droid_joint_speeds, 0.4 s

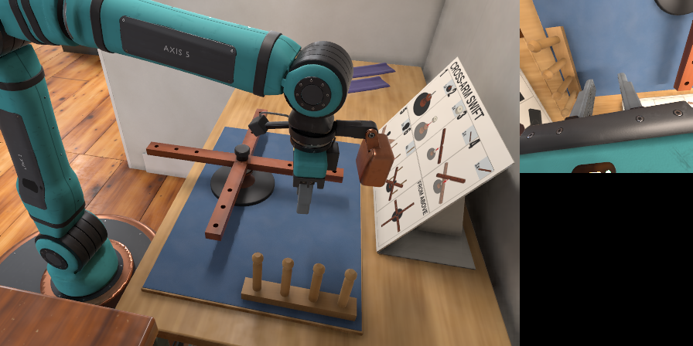R joints 14 1 96 0 83 -13, 650 -145 162, 0 0 -100, 1 100 0, 36. Camera 597 -616 609, -4 77 -64, 100 7 2

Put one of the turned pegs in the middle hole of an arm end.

[0.22, 0.30, -0.37, 0.00, 0.08, -1.22, 0.67]
